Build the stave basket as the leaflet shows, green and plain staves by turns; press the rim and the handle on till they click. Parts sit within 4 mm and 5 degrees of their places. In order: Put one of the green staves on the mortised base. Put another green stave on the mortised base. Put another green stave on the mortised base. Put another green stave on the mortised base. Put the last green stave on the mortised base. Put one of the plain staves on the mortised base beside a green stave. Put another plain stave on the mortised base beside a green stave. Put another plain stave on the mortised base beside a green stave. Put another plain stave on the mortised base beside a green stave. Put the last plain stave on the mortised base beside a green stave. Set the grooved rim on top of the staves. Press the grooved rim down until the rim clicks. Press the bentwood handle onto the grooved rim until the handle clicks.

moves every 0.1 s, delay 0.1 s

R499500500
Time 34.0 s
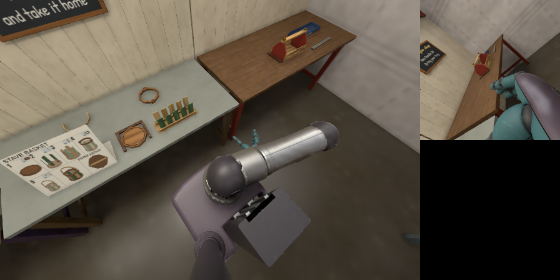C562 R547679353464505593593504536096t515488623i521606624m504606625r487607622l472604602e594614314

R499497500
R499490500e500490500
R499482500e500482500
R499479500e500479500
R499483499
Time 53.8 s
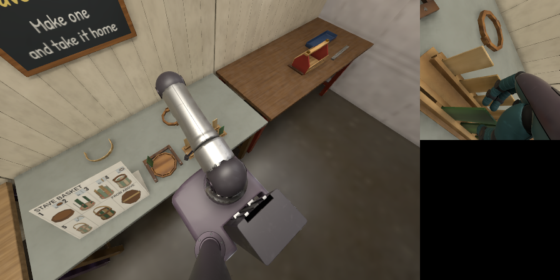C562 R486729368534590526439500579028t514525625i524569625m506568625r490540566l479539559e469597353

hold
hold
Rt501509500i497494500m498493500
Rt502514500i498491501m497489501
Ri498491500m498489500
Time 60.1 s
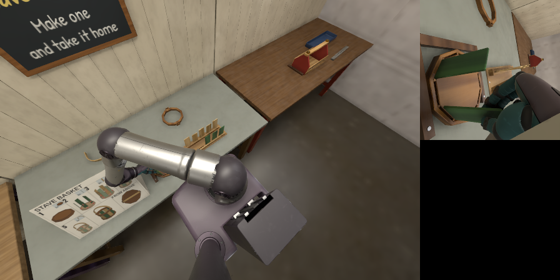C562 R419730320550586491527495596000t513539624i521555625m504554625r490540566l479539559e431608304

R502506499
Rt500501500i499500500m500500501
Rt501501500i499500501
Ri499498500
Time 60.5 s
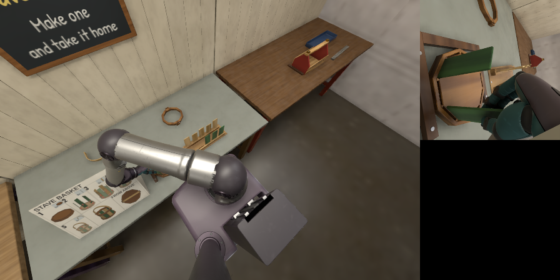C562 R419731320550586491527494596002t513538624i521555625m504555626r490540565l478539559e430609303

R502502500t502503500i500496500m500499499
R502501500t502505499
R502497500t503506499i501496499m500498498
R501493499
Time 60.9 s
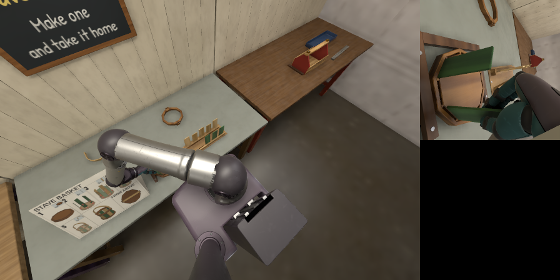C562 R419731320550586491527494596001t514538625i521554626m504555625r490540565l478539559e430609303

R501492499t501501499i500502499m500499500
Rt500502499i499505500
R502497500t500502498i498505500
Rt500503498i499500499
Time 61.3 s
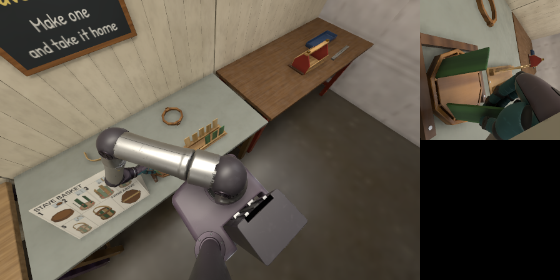C562 R419729320550586491527495596002t515539624i521558626m504554625r490540566l478539559e431607303

Ri500496499
Ri501495500
Rt499502500i501492499
Rt498502501i501490498m501500499
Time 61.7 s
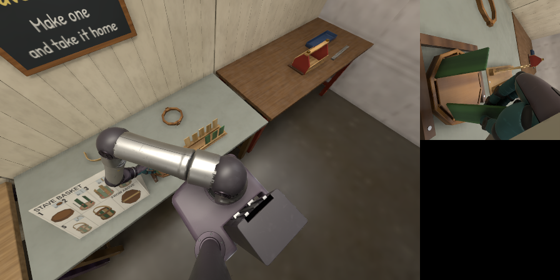C562 R420729320550586491527495596001t515539624i521555626m504554626r490540566l478539559e431606304

Rt498503501i500490497
hold
Rt501507499i498497498m500498499
Rt502510498i497505500m499496499
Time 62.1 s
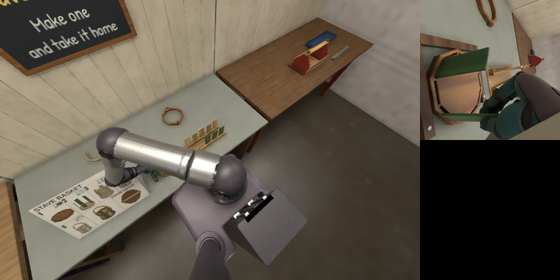C562 R420729320550586491527495596001t513536626i522550625m505556625r490540566l478539559e431606304

hold
hold
hold
hold
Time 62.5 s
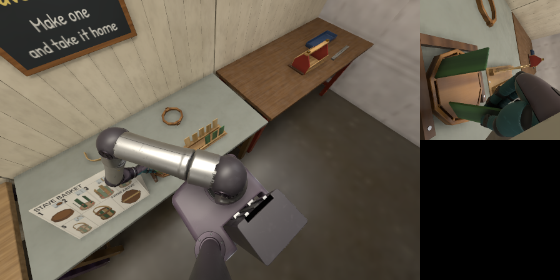C562 R420729320550586491527495596000t514540625i519557626m504554625r490540566l478539559e431606304

hold
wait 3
R500498500498497500500
R499496501495494499500
R497493502492490499500
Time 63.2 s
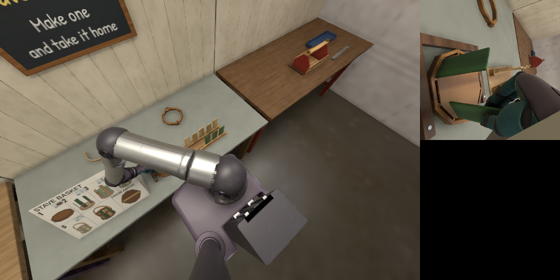C562 R419728320550586490524497597000t514540625i519557626m504554625r490540566l478539559e431606304

R497492505490489499500
R500493511492491499500
R504495518495494499500
R507498524
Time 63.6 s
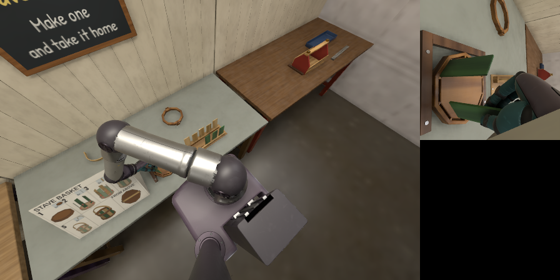C562 R418726322553584488514506599000t514540625i519557626m504554625r490540566l478539559e432602307

R509499526
R510500527
R509501524
R506504516
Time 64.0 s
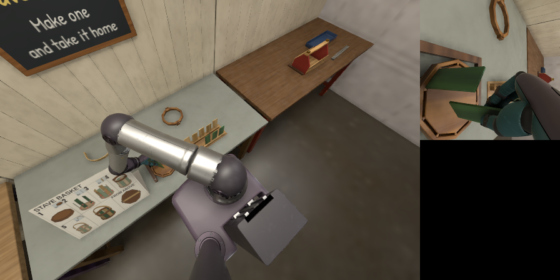C562 R421726333553584488512507599000t514540625i519557626m504554625r490540566l478539559e435601314

R504508508
R502510502
R501510500e498509497
R501509500e497510496
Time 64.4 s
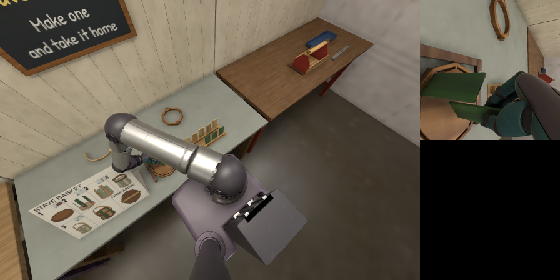C562 R422729335553584488512507599000t514540625i519557626m504554625r490540566l478539559e435604315

R502509500
R502507500
Rt500498498i503495500m501500500
Rt499496497i503493500
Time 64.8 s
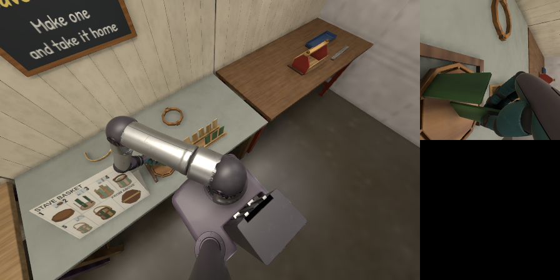C562 R421732335553584488512506599001t514539625i520556626m504554625r490540564l478539559e434607314

Rt498493497i502491499
Rt499498496i500491497
Rt500501498i500495498r500500503
Rt501504500i500503501r500500498
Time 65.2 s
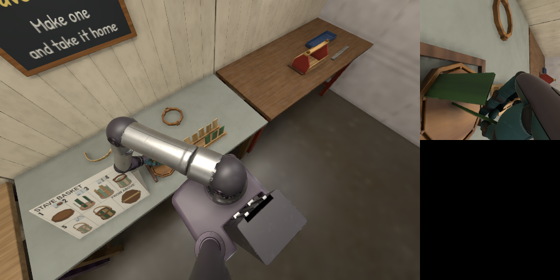C562 R422733335553584488512507599005t512532622i522549625m505554625r490540566l478539559e434607314

R502498500t501503502i500506502m500501500
R502493500501503502500t501499501i500507501m500504500r500500498
R503488501503505503500t501497501i499506500m499504500
R504484500505508505500i499506500
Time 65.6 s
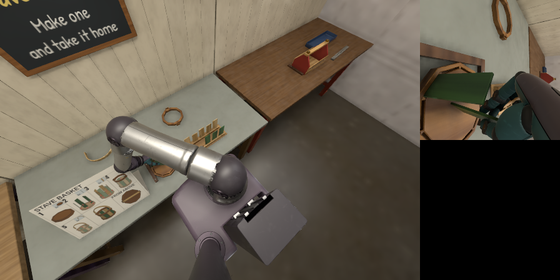C562 R422731335551585488515506599008t513533623i522555627m504557625r490540564l478539559e435605314

R505483500506510505500t501500500i500509499m501503500r500500501
R505485499505510505500t501501500i502508499
R504488500504508504500t501501501i502506499m502502500r500500502
R503493500i502501499
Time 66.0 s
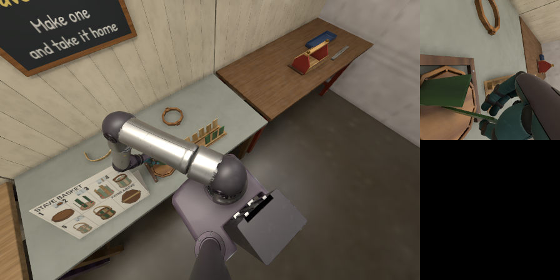C562 R423727335545588488525501597013t514533624i522562626m505560625r490540565l478539559e435601314

R502497500501502501500
Ri500498499
hold
hold
Rt501506500i497492500m498494500
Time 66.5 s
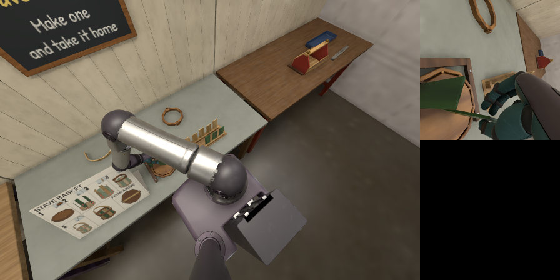C562 R423726335544589488527500596013t515533625i523561625m506561625r490540566l478539559e435599314

hold
Ri498495500
Ri500499500
Rt500503499i500499500
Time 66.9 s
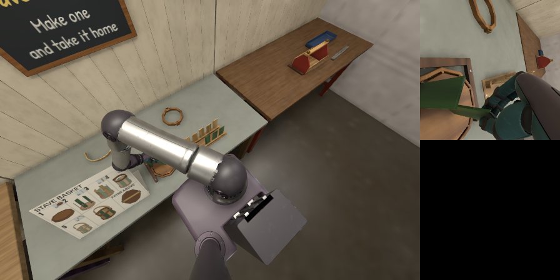C562 R423726335544589488527500596003t515538625i521555626m504555626r490540566l478539559e435599314

Rt500505499i501498499
Rt500506498m500499500
Rt500506498i500497498m500498499
Rt499506498i499496498m500497499
